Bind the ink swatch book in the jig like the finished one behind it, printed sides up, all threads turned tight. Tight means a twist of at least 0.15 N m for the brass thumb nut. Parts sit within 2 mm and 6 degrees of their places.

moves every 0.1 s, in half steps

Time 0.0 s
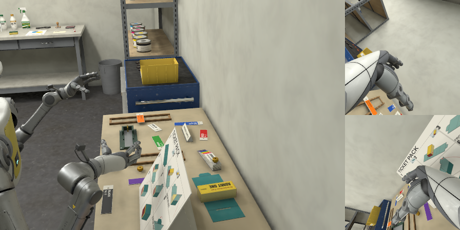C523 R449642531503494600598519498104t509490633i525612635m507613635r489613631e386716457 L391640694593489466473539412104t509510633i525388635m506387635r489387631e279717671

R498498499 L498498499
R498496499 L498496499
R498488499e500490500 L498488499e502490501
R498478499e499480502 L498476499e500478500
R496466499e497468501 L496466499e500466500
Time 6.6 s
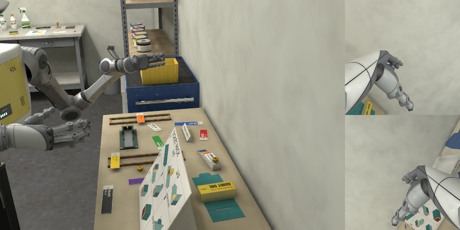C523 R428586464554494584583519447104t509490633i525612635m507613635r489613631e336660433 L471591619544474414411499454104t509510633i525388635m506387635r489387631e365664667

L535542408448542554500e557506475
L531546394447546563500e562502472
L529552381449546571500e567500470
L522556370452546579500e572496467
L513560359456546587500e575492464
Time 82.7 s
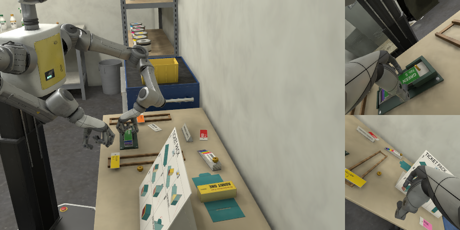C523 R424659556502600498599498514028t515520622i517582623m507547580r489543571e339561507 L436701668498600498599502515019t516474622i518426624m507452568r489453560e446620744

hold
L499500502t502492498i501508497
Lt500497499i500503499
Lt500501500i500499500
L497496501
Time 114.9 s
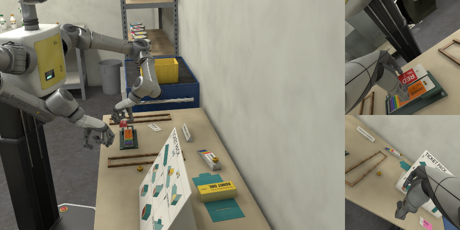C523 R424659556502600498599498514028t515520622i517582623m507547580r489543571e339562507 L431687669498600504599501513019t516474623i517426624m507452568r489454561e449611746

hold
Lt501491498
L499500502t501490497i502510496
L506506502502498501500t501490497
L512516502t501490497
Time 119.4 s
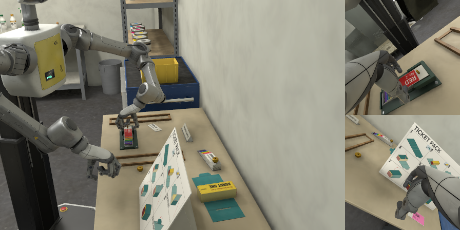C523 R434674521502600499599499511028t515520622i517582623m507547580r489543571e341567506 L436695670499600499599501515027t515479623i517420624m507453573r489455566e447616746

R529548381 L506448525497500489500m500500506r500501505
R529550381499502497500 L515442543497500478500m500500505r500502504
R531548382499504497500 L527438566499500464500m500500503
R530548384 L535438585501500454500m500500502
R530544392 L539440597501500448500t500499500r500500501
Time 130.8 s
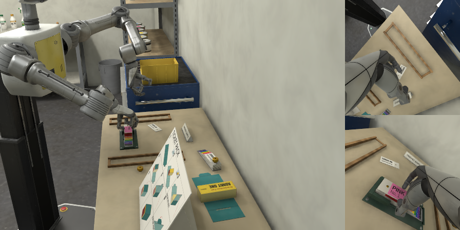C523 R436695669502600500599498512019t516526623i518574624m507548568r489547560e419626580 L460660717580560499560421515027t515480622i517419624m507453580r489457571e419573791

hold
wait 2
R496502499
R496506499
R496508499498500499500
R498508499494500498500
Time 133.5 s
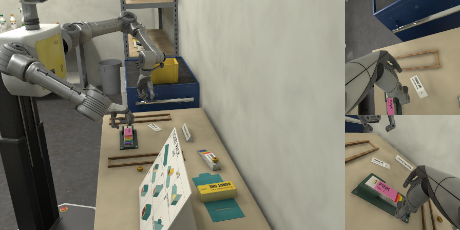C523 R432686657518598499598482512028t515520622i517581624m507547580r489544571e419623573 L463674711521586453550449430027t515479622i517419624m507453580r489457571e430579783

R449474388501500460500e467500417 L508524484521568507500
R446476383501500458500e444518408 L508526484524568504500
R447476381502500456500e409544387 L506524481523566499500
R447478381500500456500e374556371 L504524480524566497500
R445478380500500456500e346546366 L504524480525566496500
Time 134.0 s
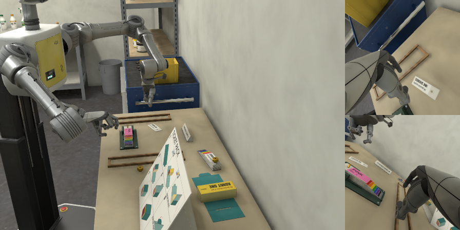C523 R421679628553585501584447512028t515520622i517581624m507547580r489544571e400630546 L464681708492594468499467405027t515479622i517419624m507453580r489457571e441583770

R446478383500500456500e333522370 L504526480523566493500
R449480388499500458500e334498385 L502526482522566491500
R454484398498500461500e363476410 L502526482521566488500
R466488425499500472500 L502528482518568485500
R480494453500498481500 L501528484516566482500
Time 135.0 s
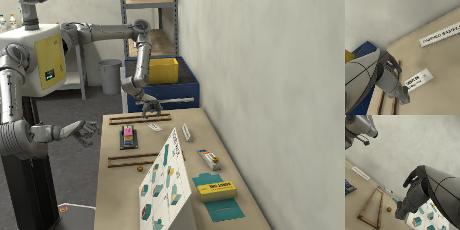C523 R411673601578563501562423512028t515520622i517581624m507547580r489544571e362627518 L466694701500600502414501448027t515479622i517419624m507453580r489457571e451586751

hold
hold
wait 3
R499498504
hold
hold
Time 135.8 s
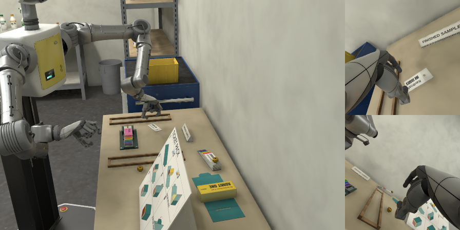C523 R411673602578563501562423512028t515520622i517581624m507547580r489544571e362628519 L466694701500600502414501449027t515479622i517419624m507453580r489457571e451587751

hold
L501508498
L503522497
L504536495
L504544493500502500500
L502544494
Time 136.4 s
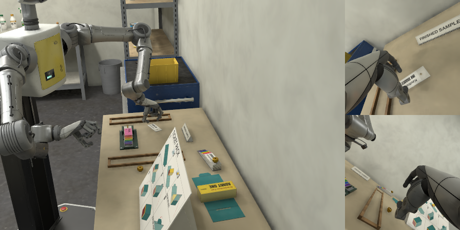C523 R411673602578563501562423512028t515520622i517581624m507547580r489544571e362628519 L467701700500600502414501449027t515479622i517419624m507453580r489457571e452592748

L501536498
L497524501
L499512502
hold
hold
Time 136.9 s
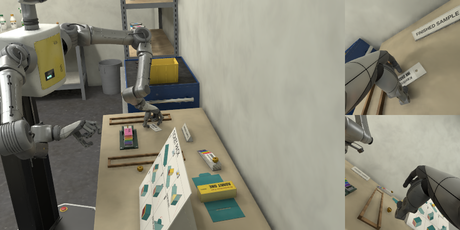C523 R411673602578563501562423512028t515520622i517581624m507547580r489544571e362628519 L467706700500600502414501450027t515480622i517419624m507453580r489457571e452596747

hold
L497502501t500499500i500502500
Lt501496500i501505500
L497504501
Lt501496500i501505500
L497504501t500496500i500505500
Lt501496500
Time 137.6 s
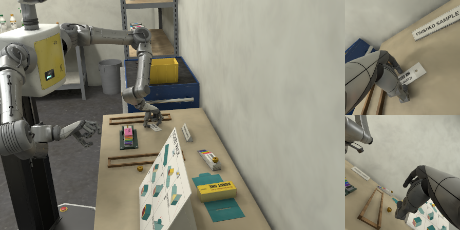C523 R411673602578563501562423512028t515520622i517581624m507547580r489544571e362628519 L467707700501600502414502450021t515476622i518424623m507453580r489457571e452596746

Lt501496500
Lt500498500i500502500
Lt500496499i501505499m500500498r500499498
L497502501t500496499m500500497r500500497
L497498501t500495499m500500496r500500497
L497490501t500495499m500500497r500500497
L497470501
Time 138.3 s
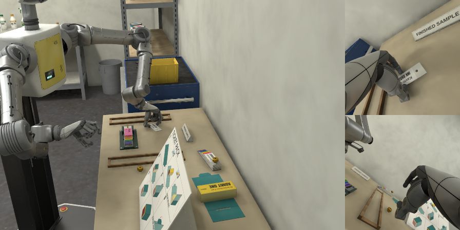C523 R411673602578563501562423512028t515520622i517581624m507547580r489544571e362628519 L467706700500600502414501450019t516475622i518426624m507453576r489456567e452596747

L496452499500498500500
L493438496500488500500t501493499i501507498m500500498r500499498e504460501
L486434491500476500500e506464496
L482438485500458500500t501492498i501508497m500500497r500499498e508480484
L475452479500444500500t501491498i501510497m500500497r500499498e510502470
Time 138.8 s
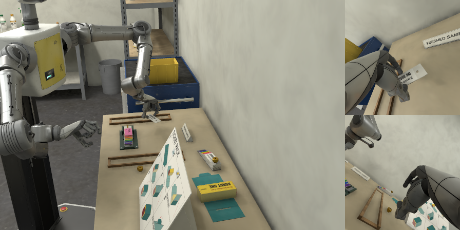C523 R411673602578563501562423512028t515520622i517581624m507547580r489544571e362628519 L465692698500600502423501436019t516474622i518426624m507453573r489455565e453588747

L468468475500434500500t501490498r500499498e511520460
L465480472500428500500t501489498i502511496m500499498r500499498
L465488472500426500500t501488497i502512495m500499498r500500498
L463496473500426500500t501487497i502513495m500499498r500500498e507532460
L463500473500426500500t501488497m500500498e508520458
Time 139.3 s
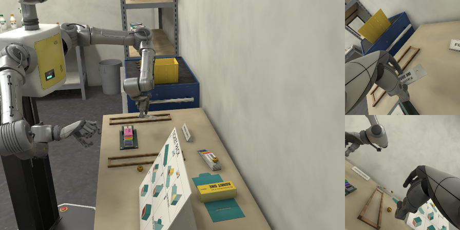C523 R411673602578563501562423512028t515520622i517581624m507547580r489544571e362628519 L456687690500600501482501402019t516474623i518426624m507452569r489454561e455595737

L465500472501426498500e509504454
L465500472501426498500e504510468
L465500473500426500500t501488497i502512496r500499499
L465500473500426500500t501488497
L466500476500426500500t501488497i502511496
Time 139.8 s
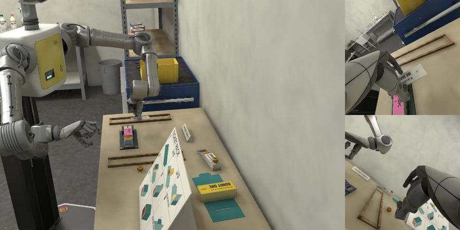C523 R411673602578563501562423512028t515520622i517581624m507547580r489544571e362628519 L447686683500600503547502412019t516474623i518426624m507452568r489453560e455599731

L465500473500426500500t501488497
L465500473500426500500
L465500473498426499500t501489497m500499499
L467500474500426500500t501489497
L467500474500426500500t501489497
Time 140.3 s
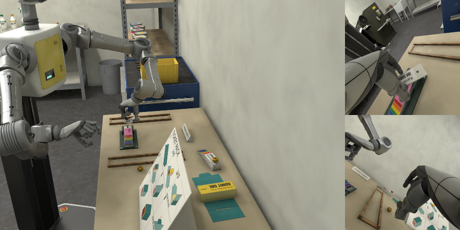C523 R411673602578563501562423512028t515520622i517581624m507547580r489544571e362628519 L438686675499600504591502459020t516474623i518426624m507451567r489453560e453608736

L467500474500428500500t501489497i501510496
L466500476500432500500t501489497
L471500480500438500500
L478500484498454499500
L486500491498470499500
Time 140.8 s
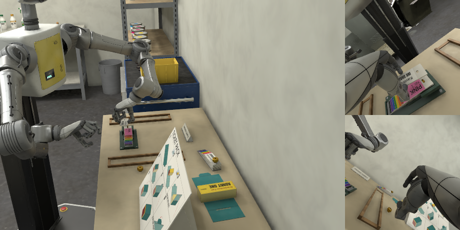C523 R411673602578563501562423512028t515520622i517581624m507547580r489544571e362628519 L432686669498600504600502510020t516474623i518426624m507451567r489453560e449612745

L491500497498486499500
hold
hold
hold
L506506502500500500500
L512514502502500501500
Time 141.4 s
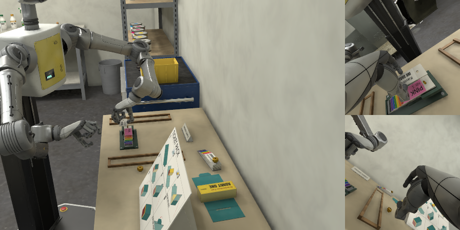C523 R411673602578563501562423512028t515520622i517581624m507547580r489544571e362628519 L431687669498600503599502514020t516474623i518426624m507451567r489453560e448613746

L518524502504500501500
L520528503504500499500
L514524503
L506516502503500499500
L500510500
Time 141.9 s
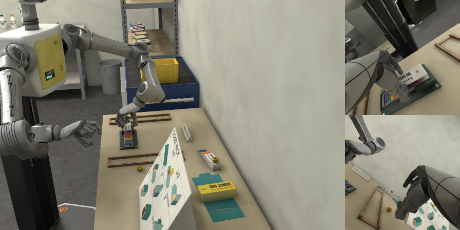C523 R411673602578563501562423512028t515520622i517581624m507547580r489544571e362628519 L436693670497600506599502514020t516474623i518426624m507451567r489453560e448616743

L499508502
L499506502
L499504502
hold
L497500501
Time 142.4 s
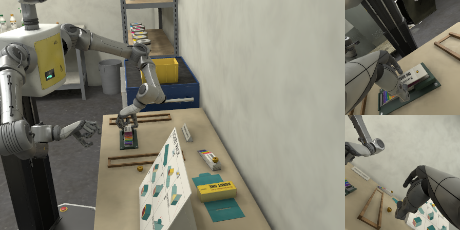C523 R411673602578563501562423512028t515520622i517581624m507547580r489544571e362628519 L436695670497600506599502514020t516474623i518426624m507451567r489453560e448617743

hold
hold
L497500501
L497502501
L497504501500498500500
L497506501
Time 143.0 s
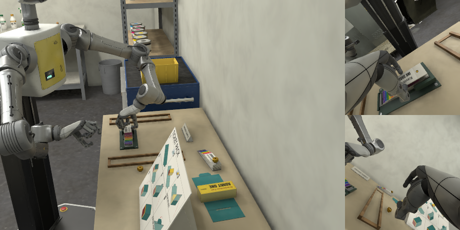C523 R411673602578563501562423512028t515520622i517581624m507547580r489544571e362628519 L436696670497600507599502514020t516474623i518426624m507451567r489453560e448617743

L499506502498498499500
L499506502496500501500
L499504502496500501500
L497504501496500499500
hold
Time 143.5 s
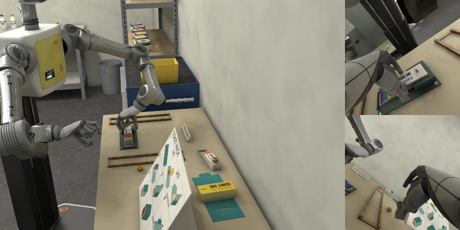C523 R411673602578563501562423512028t515520622i517581624m507547580r489544571e362628519 L436697669497600504599502515020t516474623i518426624m507451567r489453560e447618744

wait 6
Lt501494499i501506498
Lt500499500i500501500
Lt500501500i500499500
L499496502
L499492502t500502500i500498500
L500486500t500502500i500497500m500501505r500502504
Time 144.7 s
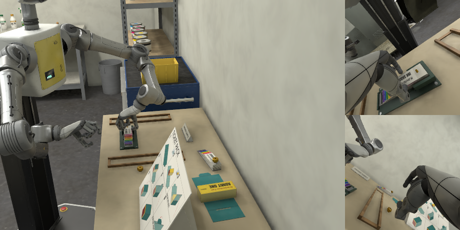C523 R411673602578563501562423512028t515520622i517581624m507547580r489544571e362628519 L436697669497600504599502515021t515475623i518425624m507451567r489453560e447618744

L498476499496500499500m500502508r500503507
L499466496494498500500m500502508r500503507
L505466479492492499500m500500506r500501506
L511472455494484498500m500500505r500500504
L519484424496476499500r500500503
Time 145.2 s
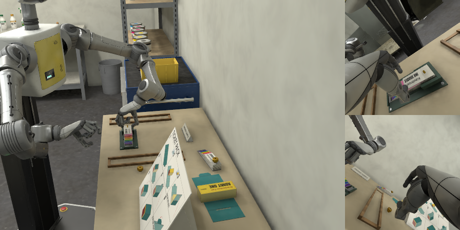C523 R411673602578563501562423512028t515520622i517581624m507547580r489544571e362628519 L437690664498600499598502520023t515477623i518422624m507453578r489456570e448616744

R498500499 L527492399498468499500
L530498384500464500500
L531498382501462498500t500499500
L531500382499462497500
L531500382499462497500
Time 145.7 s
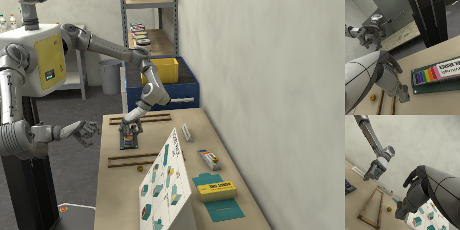C523 R411673601578563501562423512028t515520622i517581624m507547580r489544571e362628519 L445689636499600499587502549022t515476623i518422624m507453580r489457571e451619725

L532500380499462497500
L532500380499462497500
L531502382499462497500
L530504386501462498500
L528510398499466497500
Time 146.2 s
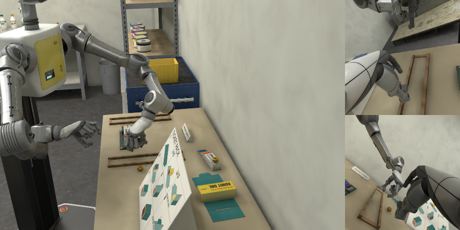C523 R411673601578563501562423512028t515520622i517581624m507547580r489544571e362628519 L453690607499600500568501573022t515476623i518422624m507453580r489457571e449621700

L523512411499470497500
L517512438499478497500
L511508461499488497500
L505504485499494497500
hold
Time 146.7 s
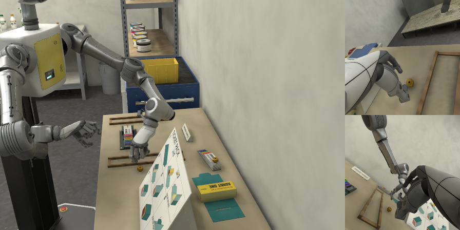C523 R411673601578563501562423512028t515520622i517581624m507547580r489544571e362628519 L459693589499600500553500585022t515476623i518422624m507453580r489457571e445622685

hold
hold
L497500501
L497504501
L497510501
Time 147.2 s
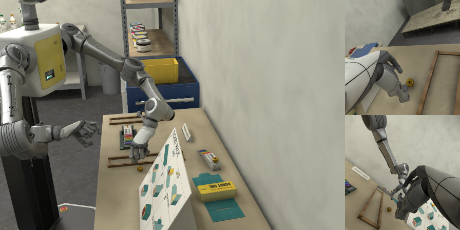C523 R411673601578563501562423512028t515520622i517581624m507547580r489544571e362628519 L459694589499600500552500585022t515476623i518422624m507453580r489457571e445622685

L496520501
L496534501
L496540501
L496540501
L497532501
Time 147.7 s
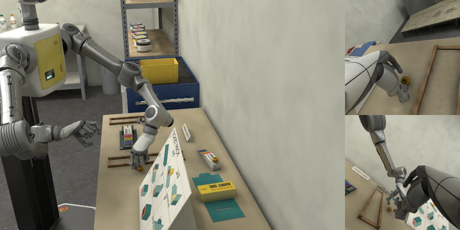C523 R411673601578563501562423512028t515520622i517581624m507547580r489544571e362628519 L458703589499600500552500585022t515476623i518422624m507453580r489457571e441627682

L499520504
L499506504
hold
hold
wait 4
Lt501496500i500504500
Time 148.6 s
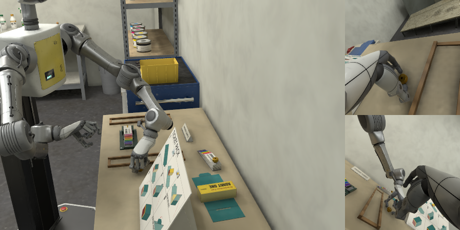C523 R411673601578563501562423512028t515520622i517581624m507547580r489544571e362628519 L458705589499600500552500585022t515476623i518423624m507453580r489457571e440629681

Lt501495500i500506500
Lt501494500
Lt501495500i501506500
Lt501495500i501506500
Lt501494500i501506500
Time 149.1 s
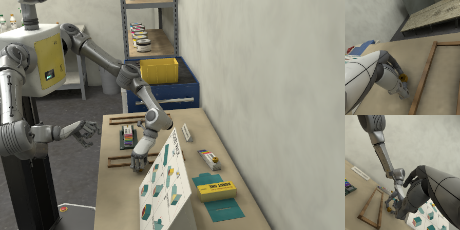C523 R411673601578563501562423512028t515520622i517581624m507547580r489544571e362628519 L458705589499600500552500585011t516469623i518430625m507453580r489457571e440629681

Lt500495499i500504498
Lt501491497i501508496m500500497r500500497
L499498504t501488495i502512494
Lt501488496m500500496r500500497
L497494503t501487496i502512495m500500497r500500497
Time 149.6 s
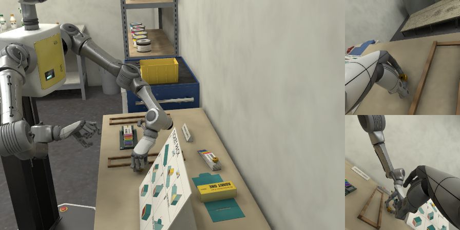C523 R411673601578563501562423512028t515520622i517581624m507547580r489544571e362628519 L458705589499600500552500585009t517467622i518431624m507453576r489457568e440629681

L497490503t501487497m500500497r500500497
L499480504t501488497m500500497r500500497
L499468504t501488497m500500497r500499497
L495452509t501488496m500500497r500499497
L493440521t501488496m500500497r500499497
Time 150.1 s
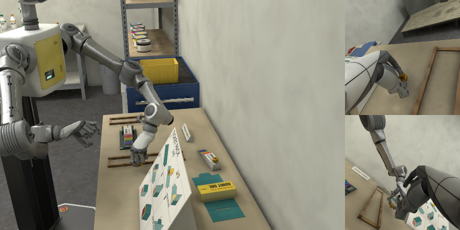C523 R411673601578563501562423512028t515520622i517581624m507547580r489544571e362628519 L458698590500600500552500585009t517467622i518431624m507453571r489456563e443625684

L489436545t501488496m500500497r500499498
L482444572t501488497m500499498r500499498
L477454595t501488497m500499498r500499499
L471470613t501488497m500499499r500499499
L468484622t501488496
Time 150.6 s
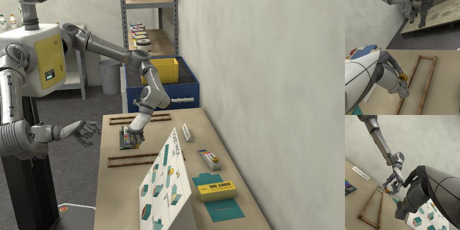C523 R411673602578563501562423512028t515520622i517581624m507547580r489544571e362628519 L453686611501600500552500585010t517467622i518431624m507452568r489454560e452617709

L468494626t501488496
L468500628t501488496
L468500628t500488497
L468502628t500488497
L468502628t500488497
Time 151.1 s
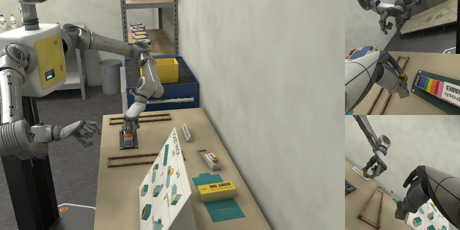C523 R411673602578563501562423512028t515520622i517581624m507547580r489544571e362628519 L445686643501600499552500585010t517467622i518431624m507452568r489454560e450613741

L468500626t500488496
L468500628t500488496
L468502620t500488496
L471502611t500488496
L477500587t500488496
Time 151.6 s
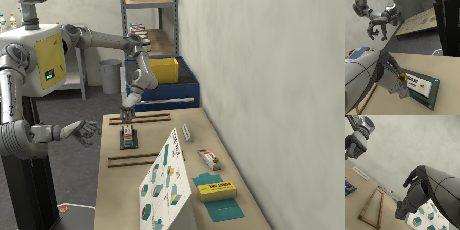C523 R411673602578563501562423512028t515520622i517581624m507547580r489544571e362628519 L438686671500600499552500585009t517467622i518431624m507452568r489454560e437608769

L484500560t500488497
L489500532t500488497i502513495
L496500513t500488497
L499500504500500500500t500488496
Lt500488496
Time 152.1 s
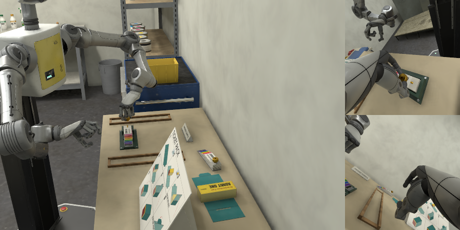C523 R411673602578563501562423512028t515520622i517581624m507547580r489544571e362628519 L436686680500600500552500585010t517467622i518431624m507452568r489454560e432607776

L498498499t500488496
Lt500488496
Lt500488496
L497500497t500488497
Lt500488497
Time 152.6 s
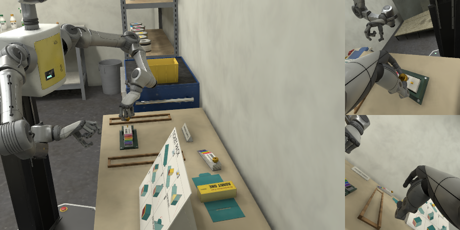C523 R411673602578563501562423512028t515520622i517581624m507547580r489544571e362628519 L435687679500600500552500585010t517467622i518431624m507452568r489454560e433607776

Lt500488497
Lt500488496
Lt500488496
Lt500488496
L497504501t500488496
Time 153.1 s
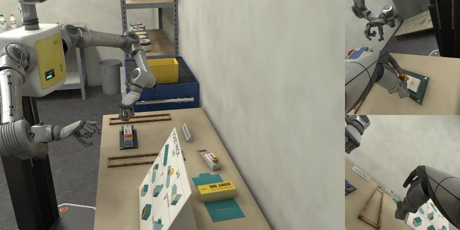C523 R411673602578563501562423512028t515520622i517581624m507547580r489544571e362628519 L435687679500600500552500585010t517467622i518431624m507452568r489454560e433607776

L497512503t500488496
L494522506t500488496
L494526506t500488497
L494522504t500488497
L497516503t500488497
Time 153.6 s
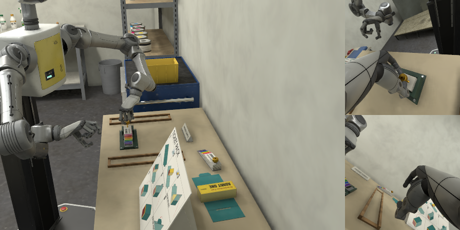C523 R411673602578563501562423512028t515520622i517581624m507547580r489544571e362628519 L435692680500600500552500585010t517467622i518431624m507452568r489454560e432610776

L497512501t500488496
L497510501t500488496
L497508501t500488496
Lt500488496
L498502499t500488496
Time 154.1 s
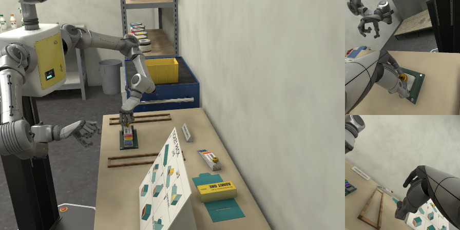C523 R411673602578563501562423512028t515520622i517581624m507547580r489544571e362628519 L435695681500600500552500585009t517467622i518431624m507452568r489454560e431611776

Lt500488496
Lt500488497
Lt500488497
Lt500488497
L498500499t500488497i502512495
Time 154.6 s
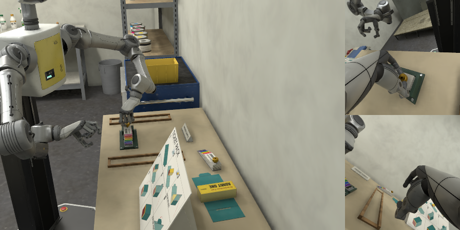C523 R411673602578563501562423512028t515520622i517581624m507547580r489544571e362628519 L435695681500600500552500585010t517467622i518431624m507452568r489454560e431612776

L497502501500502500500t500489496
L497502501500514500500t500489496i502511495
L498500499500528500500t500489496
L498500499500554500500t500489497
L496500499500576500500t500489497
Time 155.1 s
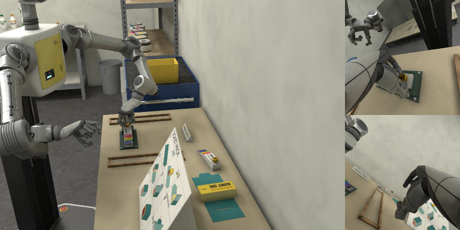C523 R411673602578563501562423512028t515520622i517581624m507547580r489544571e362628519 L435696681500600499574501567010t517467622i518431624m507452568r489454560e434613772

L496498499501592498500t500490497
L496498499501600498500t500490497
L496500499503604499500t500489497
L496498499503604499500t500489497i502510496
L496498501502604501500t500489497e545484403
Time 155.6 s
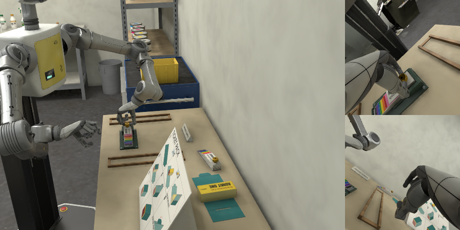C523 R411673602578563501562423512028t515520622i517581624m507547580r489544571e362628519 L434695680500600499599500485010t517468622i518432623m507452568r489454560e446614751

L496500501502606501500t500489497
L497500501503604499500t500489497
L497498501501604498500t500489497
L497498501501604498500t500489497
L497500503501604498500t500489497
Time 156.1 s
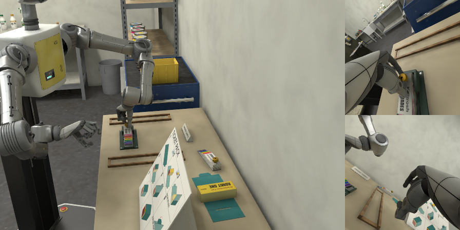C523 R411673602578563501562423512028t515520622i517581624m507547580r489544571e362628519 L434695680499600499546499411010t517468622i518431623m507452568r489454560e454608731

L497500503501604498500t500489497
L497500503501604498500t500489497
L499498504501604498500t500489497
L499498502501604498500t500489497
L499500504501604498500t500489497e509454454
